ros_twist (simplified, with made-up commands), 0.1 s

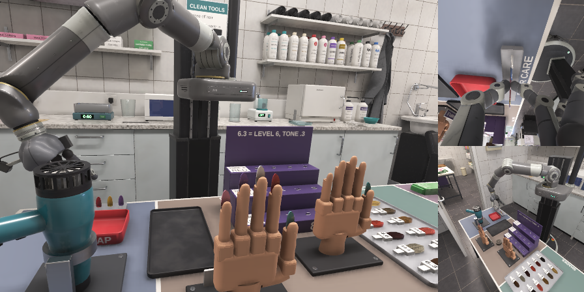R 304 -497 50, 11 39 -91, -98 22 -2, 0, tips 0 -12 175, 30 120 161, 0 8 177, -30 116 164. Camera 998 -436 342, -86 45 -22, 45 89 5

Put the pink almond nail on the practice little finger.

twist: {linear: {x: -0.001, y: -0.001, z: 0.018}, angular: {x: 0.00, y: 0.00, z: 0.00}}
gripper: {position: 0.000}
thumb: {thumb_x: 0.000, thumb_y: 0.000, thumb_z: 0.000}
index: {index_x: 0.000, index_y: -0.020, index_z: 0.019}
middle: {middle_x: 0.000, middle_y: 0.000, middle_z: 0.000}
ring: {ring_x: 0.000, ring_y: -0.016, ring_z: 0.010}
